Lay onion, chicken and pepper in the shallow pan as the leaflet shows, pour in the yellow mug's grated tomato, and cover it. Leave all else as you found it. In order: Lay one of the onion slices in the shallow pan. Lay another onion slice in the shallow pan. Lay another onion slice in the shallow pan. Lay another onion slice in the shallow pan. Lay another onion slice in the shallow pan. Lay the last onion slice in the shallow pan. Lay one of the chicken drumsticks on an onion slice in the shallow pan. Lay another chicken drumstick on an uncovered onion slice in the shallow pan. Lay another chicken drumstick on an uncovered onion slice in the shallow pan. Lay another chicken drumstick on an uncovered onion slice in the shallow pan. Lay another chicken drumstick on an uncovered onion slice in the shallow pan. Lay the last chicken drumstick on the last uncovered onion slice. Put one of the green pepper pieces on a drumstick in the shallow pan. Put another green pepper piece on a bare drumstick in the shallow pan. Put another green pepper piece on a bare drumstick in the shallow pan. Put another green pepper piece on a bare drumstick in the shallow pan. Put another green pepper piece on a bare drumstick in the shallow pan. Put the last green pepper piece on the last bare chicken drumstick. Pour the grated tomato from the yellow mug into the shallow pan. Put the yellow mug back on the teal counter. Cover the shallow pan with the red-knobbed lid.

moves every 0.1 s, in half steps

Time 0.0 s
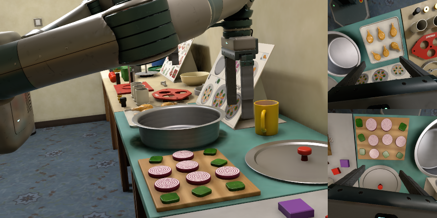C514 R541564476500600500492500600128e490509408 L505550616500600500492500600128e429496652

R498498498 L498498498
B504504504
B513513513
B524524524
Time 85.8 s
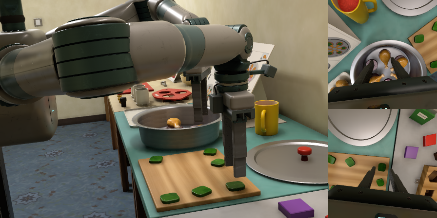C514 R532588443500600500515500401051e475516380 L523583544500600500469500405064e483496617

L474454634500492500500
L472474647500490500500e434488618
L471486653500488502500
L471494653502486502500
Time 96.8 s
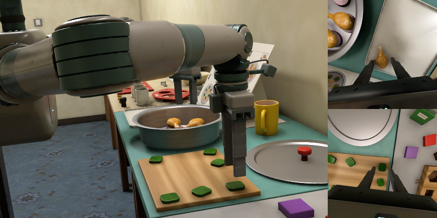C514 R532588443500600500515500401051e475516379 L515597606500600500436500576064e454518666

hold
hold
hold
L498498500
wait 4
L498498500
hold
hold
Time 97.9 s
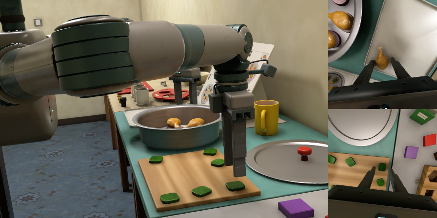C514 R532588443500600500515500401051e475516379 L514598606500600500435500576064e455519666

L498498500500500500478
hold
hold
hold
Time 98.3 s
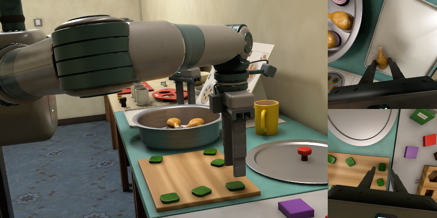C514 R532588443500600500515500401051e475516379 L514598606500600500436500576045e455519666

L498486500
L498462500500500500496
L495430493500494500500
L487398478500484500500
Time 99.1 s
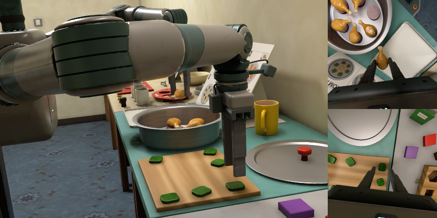C514 R532588443500600500515500401051e475516379 L509577594501600500410501544045e456506662

L452482414500388502500
L454490416498386502500e531462454
L454496416498386500500e529460454
L454496416498388500500e530458450
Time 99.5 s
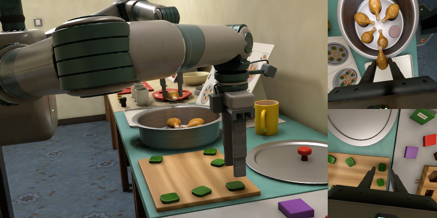C514 R532588443500600500515500401051e475516380 L501575579500600501402500479045e460499654

L452500416498388500500e531460444
L454502416498386500500e531458440
L450512412498388500500e535460430
L447522405498390500500
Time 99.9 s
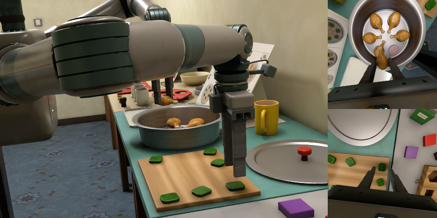C514 R532588443500600500515500401051e475516380 L494577564500600500436501423045e466491644

L449546409498408500500
L457576425500438500500
L471590449498466500500
L483582475
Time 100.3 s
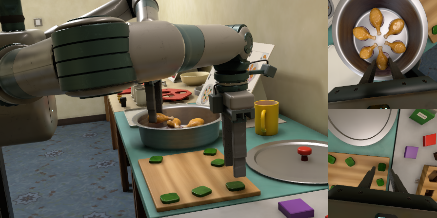C514 R532588443500600500515500401051e475516380 L487589552500600501466501406045e475491631

L491558491
L494536499e513520492
L496518499500500500500
hold
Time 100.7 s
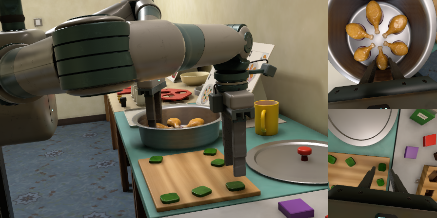C514 R532588443500600500515500401051e475515380 L487595551500600500467500405045e478495629

L500502502
hold
hold
hold
hold
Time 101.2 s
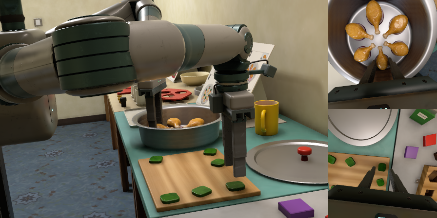C514 R532588443500600500515500401051e475515380 L487596551500600500468500405045e478495629

hold
R498518502 L498498502500500500520
R495536503 L498494502
R495548503 L498476502
R496544501 L497450506
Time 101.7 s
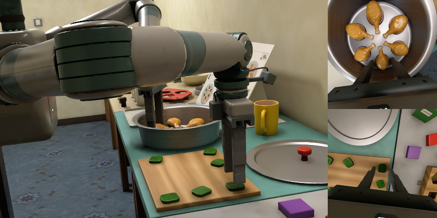C514 R531593443500600500515500401051e476517380 L487595551500600500468500405065e478495629

R498534502 L498420528
R498520502 L498404556
R498510502 L500414597
L501438630e406488615
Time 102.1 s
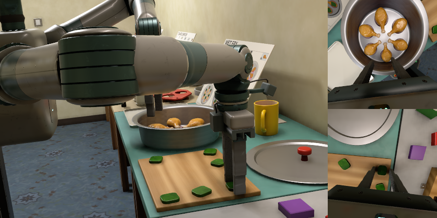C514 R531598443500600500515500401051e476519380 L487581559500600500468500405065e469488638

R498498502 L502464650e398510626
L503480658e395524624
L500490660e394536616
L500496662e391542605
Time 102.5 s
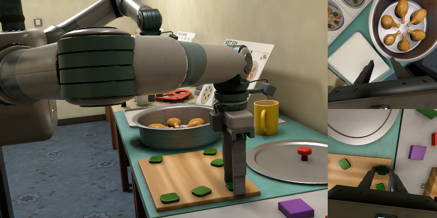C514 R531598443500600500515500401051e476519379 L488576585500600499467499405065e450491660

L500500662e391546595
L502500662e393548583
L503500656e401544568
L503500644
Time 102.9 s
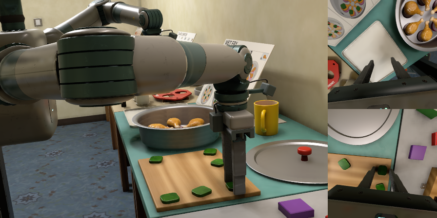C514 R531598443500600500515500401051e476519379 L488576612500600499467499405065e431499675

L501500615
L500500583
L501500551
L500498528
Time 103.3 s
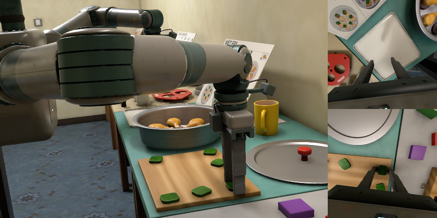C514 R531598443500600500515500401051e476519379 L488576628500600499467499405065e421504681

L500498514
hold
hold
hold
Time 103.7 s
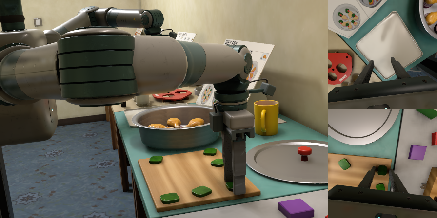C514 R531598443500600500515500401051e476519379 L488576630500600500468500405065e420504681

R498498500500500500479
hold
hold
hold
R498494500
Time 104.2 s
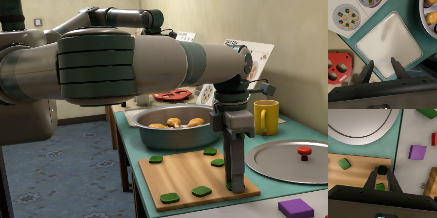C514 R531598443500600500515500401033e476519380 L488576630500600500468500405065e420504681

R498476502500500500496
R497452508500498500500e503476507
R491424533500494500500
R482408564500488500500
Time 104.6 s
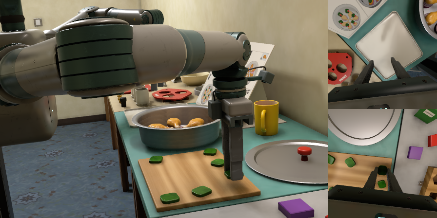C514 R531590446500600500517500401032e476516380 L488576630500600500468500405065e420504681

R473414599500478500500
R467432627500464500500
R465454642500450502500e575452582
R461470650500438502500e579454593
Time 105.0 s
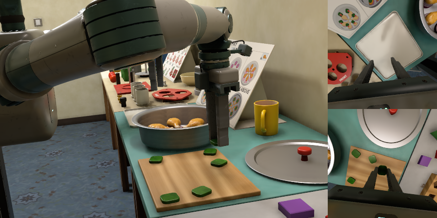C514 R526579467500600499538499407032e485508390 L488576630500600500468500405065e420504681

R461484652500430500500e580460603
R459492652502428500500e578470611
R461496652502426500500e577480619
R461498654502426500500e574482628
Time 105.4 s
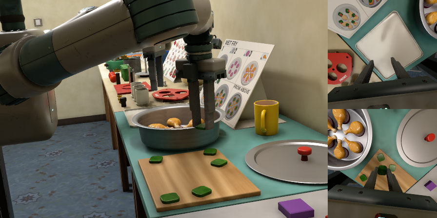C514 R519577493500600499573499431032e498502408 L488576630500600500468500405065e420504681

R461500652502424502500e569488634
R461498652502426502500e562492641
R461498652502426500500e553496643
R461500652502426500500e547502647
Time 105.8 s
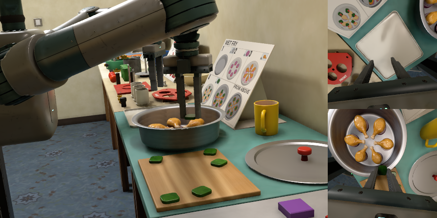C514 R513577519500600499595500469032e509499432 L488576630500600500468500405065e420504681

R461502652502428500500e538504649
R461504652502432500500e530508652
R461510650502440500500e522514653
R462516648502452498500e512518649
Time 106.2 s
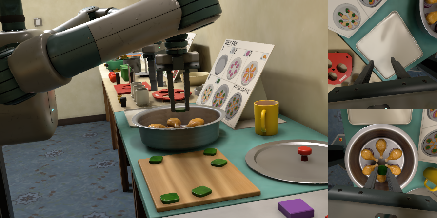C514 R506578545500600499600501508032e514500458 L488576630500600500468500405065e420504681

R463530638502468498500e505526640
R468544621502482498500e502536624
R480552582e501538585
R490550543502496500500e503536547
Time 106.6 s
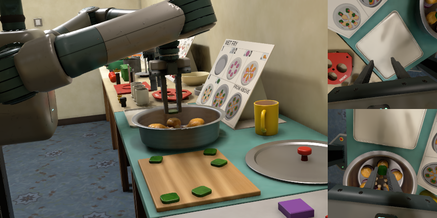C514 R501586564500600499598500519032e515505481 L488576630500600500468500405065e420504681

R496538514
R498524500
R498512498
hold
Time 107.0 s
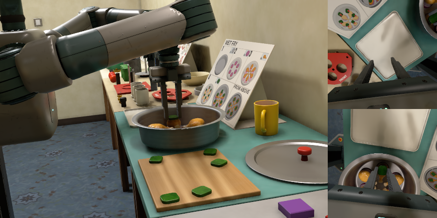C514 R501590565500600500598500520032e515508483 L488576630500600500468500405065e420504681

hold
hold
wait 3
R499500496
hold
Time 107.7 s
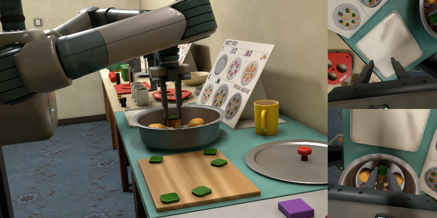C514 R501590565500600500598500520032e515508483 L488576630500600500468500405065e420504681

hold
hold
R499500496500500500519
hold
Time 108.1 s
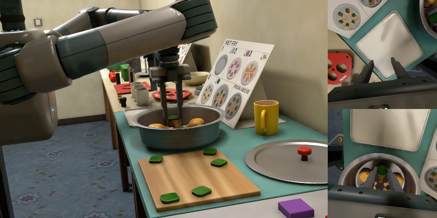C514 R501590565500600500598500520051e515508483 L488576630500600500468500405065e420504681

hold
hold
R498486498
R501466496
R508446475500502498500
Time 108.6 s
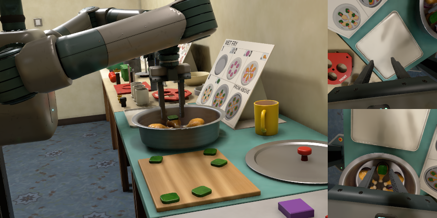C514 R501589565500600500598500520051e515507482 L488576630500600500468500405065e420504681

R519434440500506498500
R529440403500514500500
R539454376502522500500
R545472363500530502500e494486362
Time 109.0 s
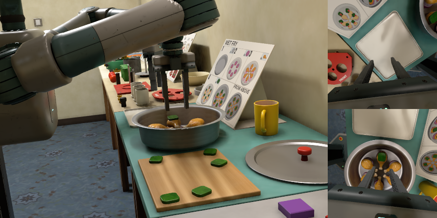C514 R506579552501600500599499513051e515502468 L488576630500600500468500405065e420504681

R546484357500534502500e488494361
R546490357498536500500e482498362
R546496357498536500500e476506363
R546498355498536500500e469510366
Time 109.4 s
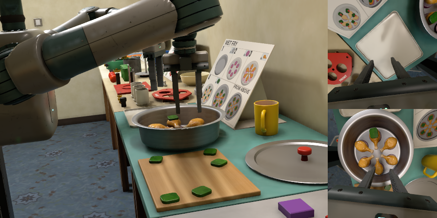C514 R514577528500600500600500493051e513501443 L488576630500600500468500405065e420504681

R546502355500536500500e463514369
R543512363500530500500e461522379
R538532380500522500500e466532400
R528548409498514500500
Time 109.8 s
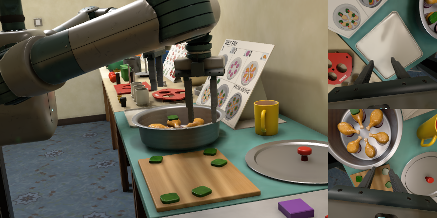C514 R522579505500600501597500475051e506504421 L488576630500600500468500405065e420504681

R516550444
R506542473498502500500
R501528490
R501516496
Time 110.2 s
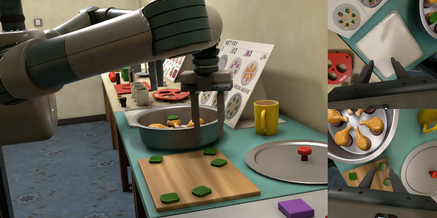C514 R524587498500600500596500472051e505509416 L488576630500600500468500405065e420504681

hold
hold
hold
R498498500
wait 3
R498498500
hold
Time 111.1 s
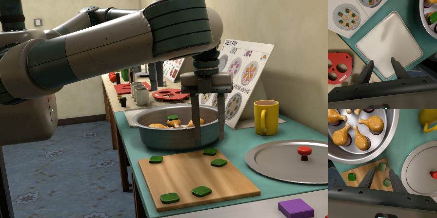C514 R524588498500600500596500472051e505509416 L488576630500600500468500405065e420504681

hold
R498518500500502500500
R498538500500504500500
R496550499
R498546498
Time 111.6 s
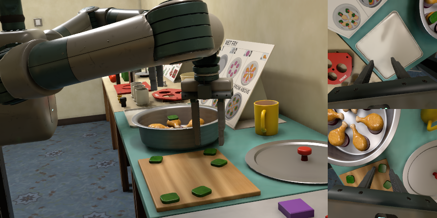C514 R524593498500600500596500471051e506512416 L488576630500600500468500405065e420504681

R498534498
R498522498
R498510500
hold
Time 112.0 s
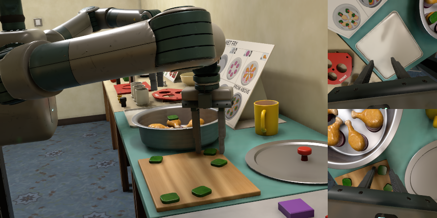C514 R524598498500600500596500470051e506515416 L488576630500600500468500405065e420504681

hold
hold
R498498498500500500479
hold
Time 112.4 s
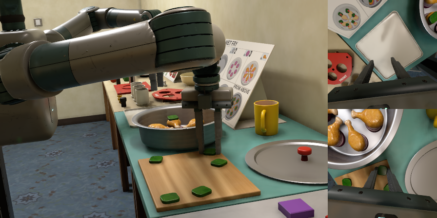C514 R524598498500600500596500470033e506515416 L488576630500600500468500405065e420504681

hold
hold
R498496500500500500497
R498478500500500500497
R500454502e496472501
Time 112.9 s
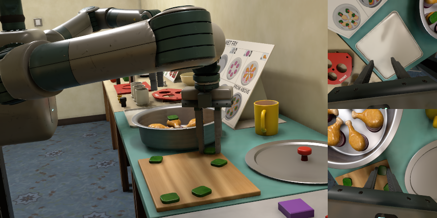C514 R524596498500600500596500470032e506515416 L488576630500600500468500405065e420504681

R498418512500504500500e495450509
R498394526500510500500
R495400562500522500500
R491426598500532500500
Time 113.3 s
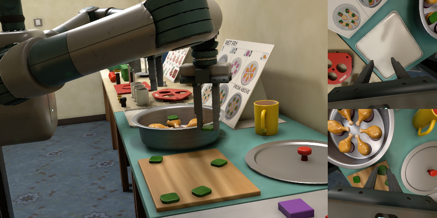C514 R524581504500600500593500463032e506506420 L488576630500600500468500405065e420504681

R491458628500538500500
R491482642500542500500e538470637
R490494648500542500500
R488500648500544498500
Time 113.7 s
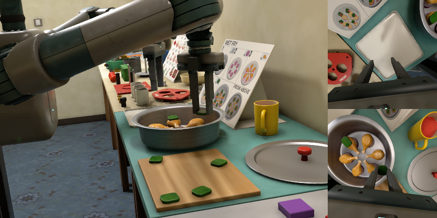C514 R523577528500600499581500442032e512500442 L488576630500600500468500405065e420504681

R488506648502542498500
R489516644502538498500
R491534628502526498500
R493552604502516498500
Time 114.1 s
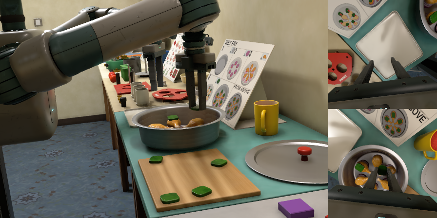C514 R521580550500600499568500427032e515500466 L488576630500600500468500405065e420504681

R496558566e505532572
R497552532
R499536508
R498522500
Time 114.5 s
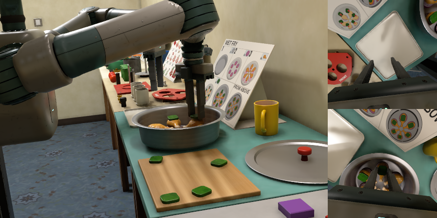C514 R520589559500600500566500425032e515504475 L488576630500600500468500405065e420504681

hold
hold
hold
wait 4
R501500496
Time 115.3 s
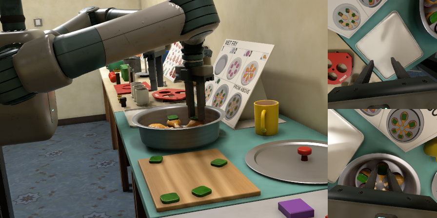C514 R520590559500600500566500425032e516505475 L488576630500600500468500405065e420504681

hold
hold
hold
R498498498500500500519
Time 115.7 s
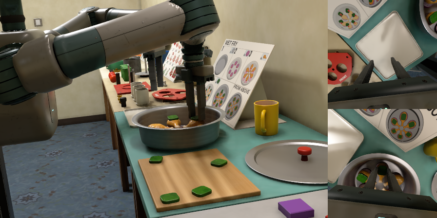C514 R521590558500600500566500425032e516505475 L488576630500600500468500405065e420504681

hold
hold
hold
R498494498
R497476495
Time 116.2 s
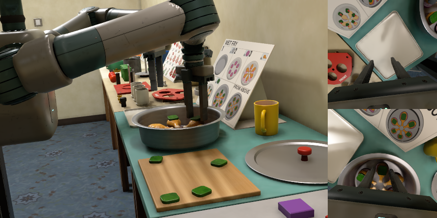C514 R521590558500600500566500425051e516505475 L488576630500600500468500405065e420504681

R492456487
R478438456500496500500
R461436421500488500500
R446446391500474500500
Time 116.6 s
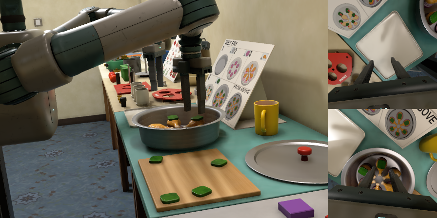C514 R518582553501600500568500427051e514500468 L488576630500600500468500405065e420504681

R434464371500462502500
R432480362500454502500
R430490360498450502500e479498369
R428496360498448502500e473502369
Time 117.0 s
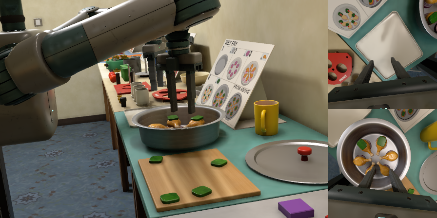C514 R507577531501600501583500445051e512497446 L488576630500600500468500405065e420504681

R428500360498448502500e467508370
R428506360498448502500e462518365
R430514360498452502500e455526368
R435528369498462502500
